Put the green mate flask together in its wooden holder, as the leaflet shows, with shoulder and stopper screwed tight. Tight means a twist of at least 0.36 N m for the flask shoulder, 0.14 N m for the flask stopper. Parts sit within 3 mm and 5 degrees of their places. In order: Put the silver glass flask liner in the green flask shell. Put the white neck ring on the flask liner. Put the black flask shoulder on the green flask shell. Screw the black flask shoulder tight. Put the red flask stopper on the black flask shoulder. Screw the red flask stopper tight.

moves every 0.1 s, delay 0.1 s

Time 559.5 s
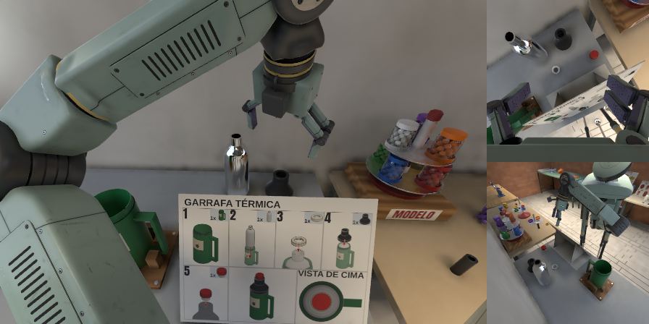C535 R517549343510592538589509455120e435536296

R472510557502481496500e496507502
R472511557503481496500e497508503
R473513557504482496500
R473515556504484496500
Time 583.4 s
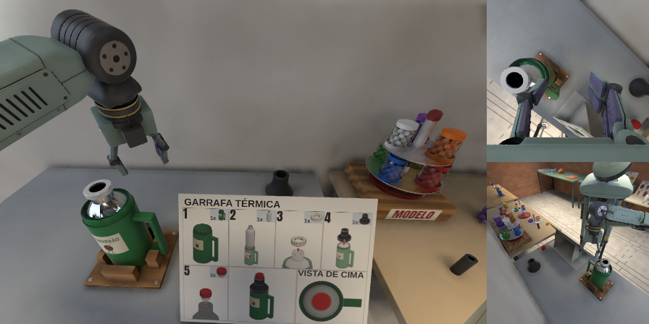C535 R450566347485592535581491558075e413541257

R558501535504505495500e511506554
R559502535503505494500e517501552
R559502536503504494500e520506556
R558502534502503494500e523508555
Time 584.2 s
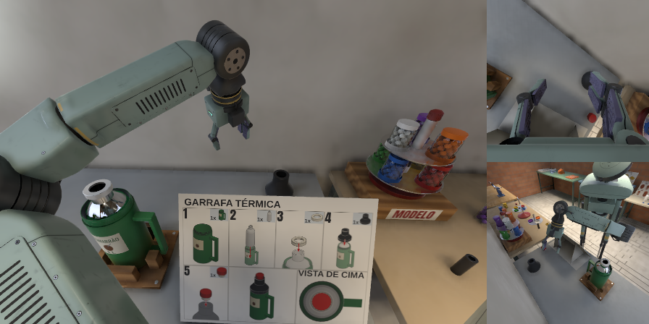C535 R498567375502590543583475550075e432545300

R555506534495500496500e547504544
R550505530486500499500e561496542
R544505526478500501500
R538506522477500502500
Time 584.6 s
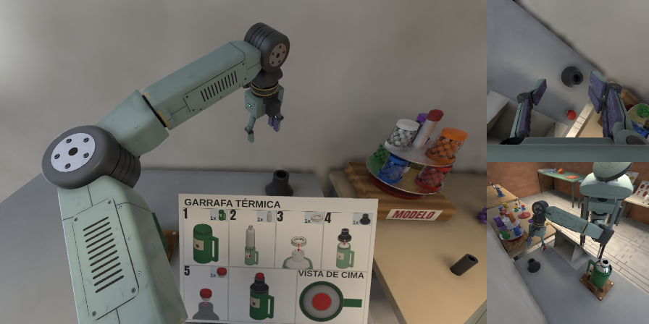C535 R520569388505595530583479552075e457545318

R535507520479500503500
R530507516484500504500
R522507511490500503500
R513506508496500502500
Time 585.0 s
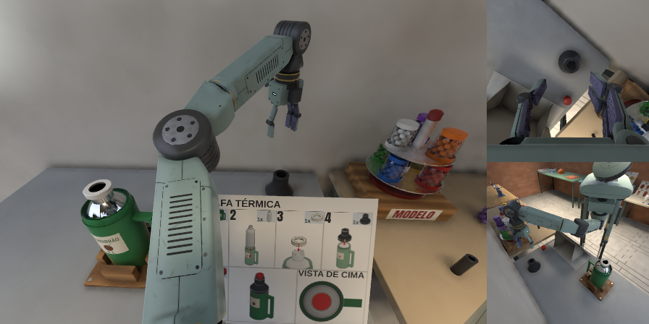C535 R534572395501600502583498556075e486546326

R505505505
R502504503
hold
hold
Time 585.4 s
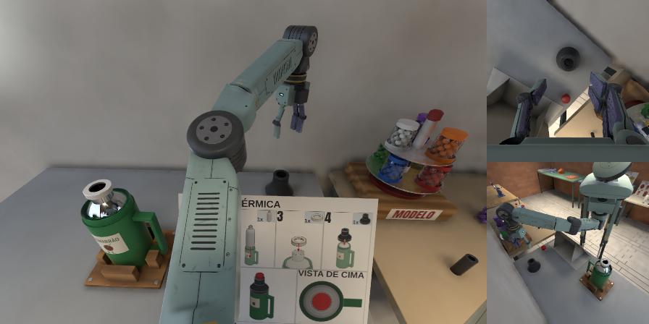C535 R536574397500600500583500556075e490547327

hold
R500500500
R502504501e499497499
R505513503501501500500e496496497
R507525504502502500500e491496497
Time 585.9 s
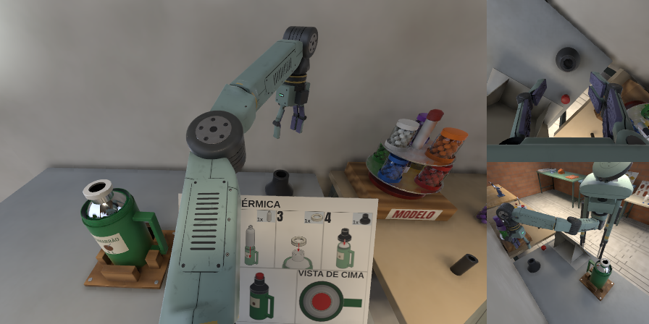C535 R537576397500600501583500556075e490546327

R506538503502502500500e487498498
R503547501e485497498
R499550498499500500500e485497497
R495544495498498499500e487496497
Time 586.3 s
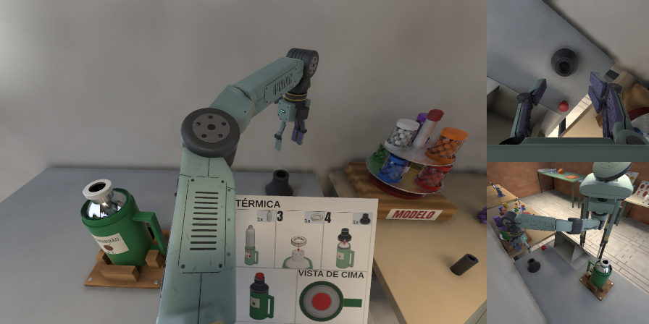C535 R539592398499600503584500554075e484545326

R493534495498498499500e489497497
R495518497499499499500e493498498
R499506499
R500501500
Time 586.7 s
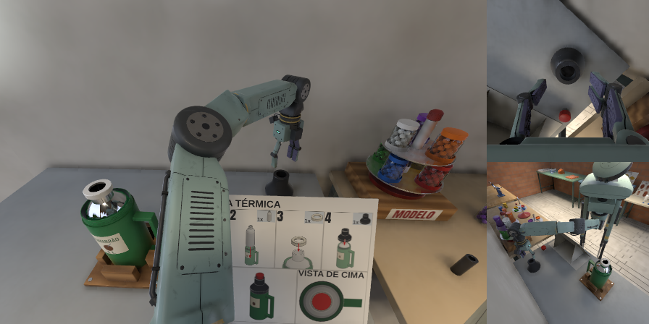C535 R537604397500600500583500555075e481544325

hold
hold
R500506500e497507503
R500514500e494514505
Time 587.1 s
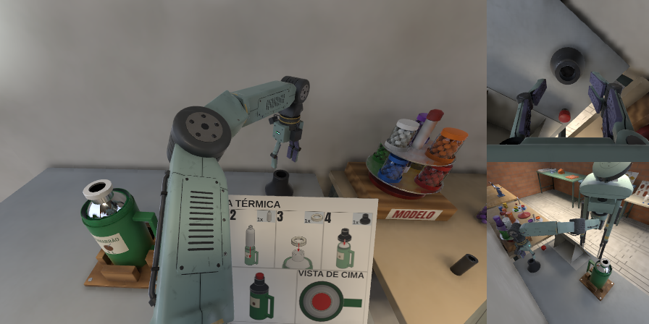C535 R537604397500600500583500555075e481545326

R499526500499500500500e491523508
R499533500e491525508
R500533500
R500528500
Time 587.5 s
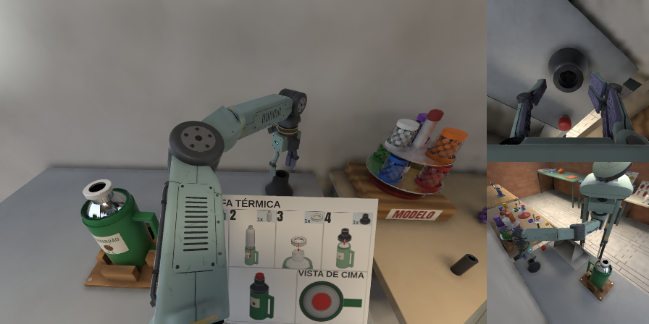C535 R537616397500600499583500555075e478553328

R500520500
R500515500
R500509500
R500506500
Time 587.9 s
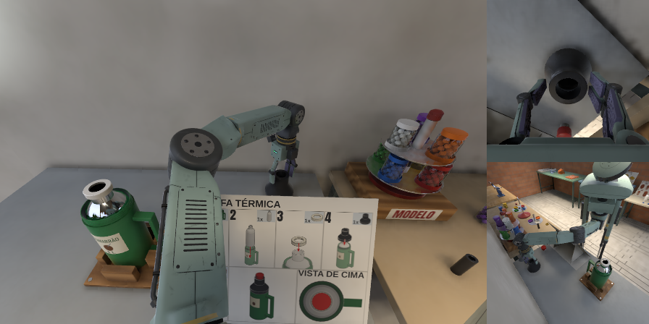C535 R537623397500600499583500555075e477556329

R500503500
hold
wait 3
R500500500500499500460
R500500500500499500460
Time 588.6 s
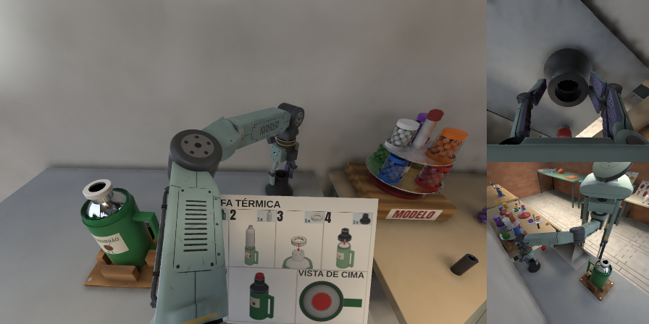C535 R537624397500600500583500555075e477557329

R500500500500500500460
R500500500500500500460
R500500500500500500460
R500500500500500500490
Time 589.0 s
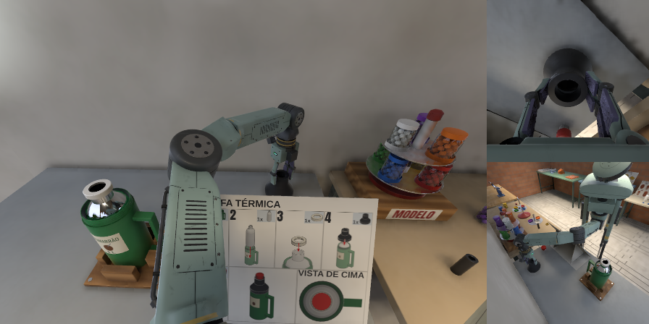C535 R537624397500600500583500556059e477557329

R500500500500500500490
R500500500500500500490
hold
hold
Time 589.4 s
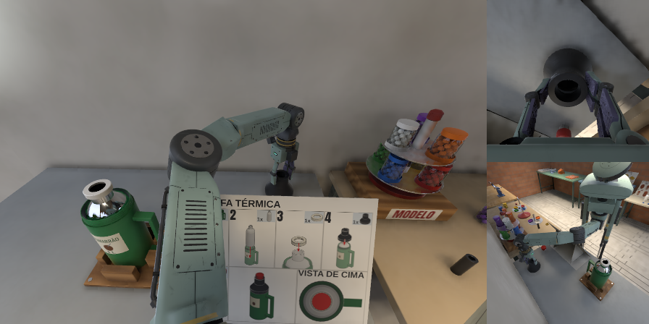C535 R537624397500600500583500556058e477557329

R500496500
R500489500
R500475500504499499500
R501459500511497497500e480480489
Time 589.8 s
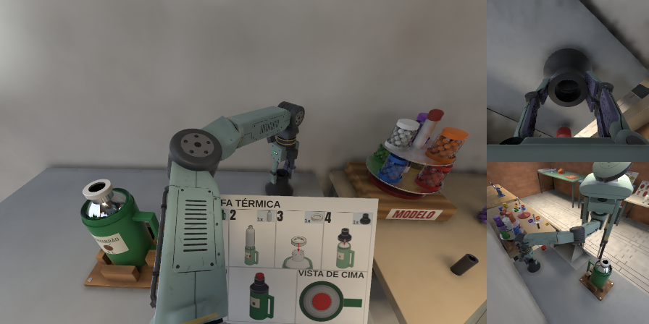C535 R537621397500600500583500556058e476554328

R500444502521495493500e460480483
R500436503531494489500e445490479
R500432502530493489500e452499481
R501430501520492491500e475504491
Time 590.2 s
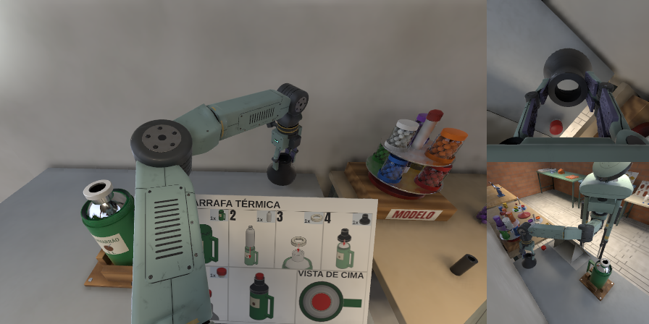C535 R537598397510594533577472557058e458549321

R501430502509492493500e497496497
R501431502502492495500e513491502
R496433497499490495500e516485500
R489436491498489496500e511479494
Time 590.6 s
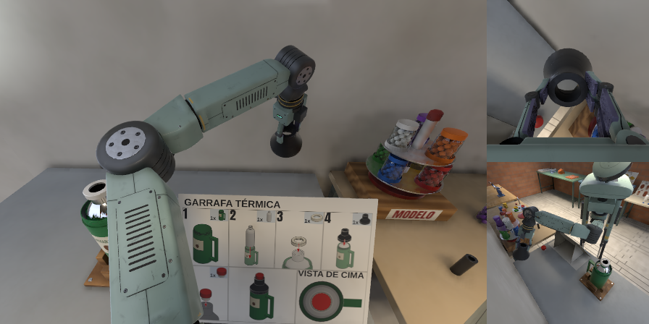C535 R537569398514588546567458561058e460546320

R476449481498487496500
R462464471497485496500
R451482463497483495500
R445494459496481495500
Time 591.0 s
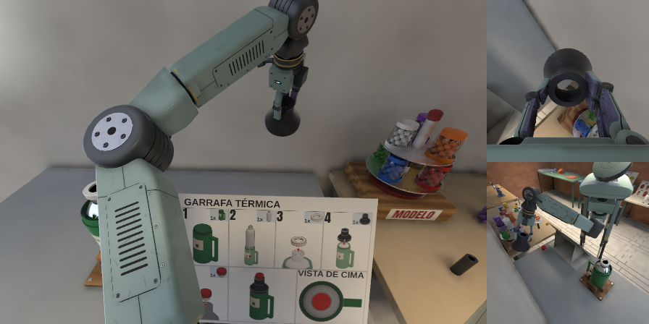C535 R525550389510588546551456574058e452538312

R445500458496480496500
R445501458495480496500e458502466
R444501457496479496500e460504464
R444502458496478496500e463503460
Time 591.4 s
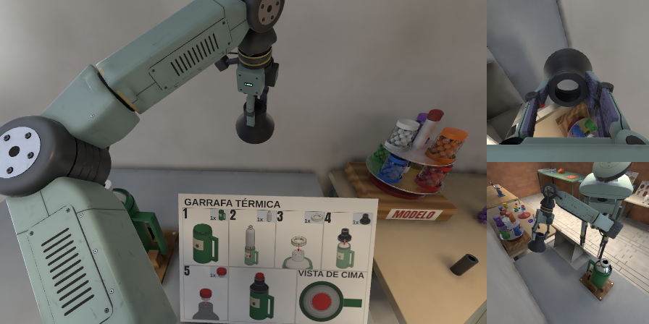C535 R503549372504589545525456586058e434539298

R444502458496477496500e465499453
R445502458496476495500
R445501458497476495500
R444502457497475496500
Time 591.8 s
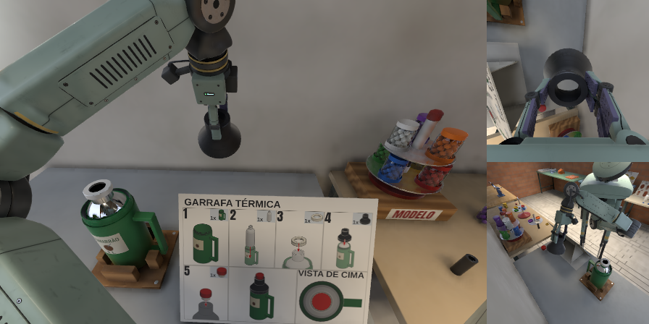C535 R480550355496591542493458591058e420539278

R444502456491474495500e483495448
R445502456482474492500e493488453
R449501460478476491500e501482459
R455501465479478491500e504483465
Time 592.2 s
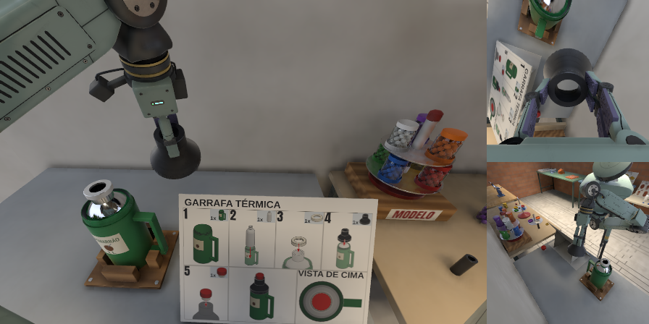C535 R458550337492597524458475587058e416536258

R465500472485483493500
R476500480491488496500
R485501488496493498500
R491501493498495499500
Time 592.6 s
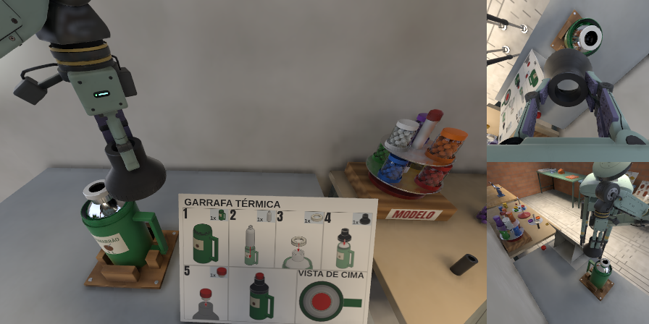C535 R445550327497600506438494578058e416533250

R495500496
R498500499
hold
hold
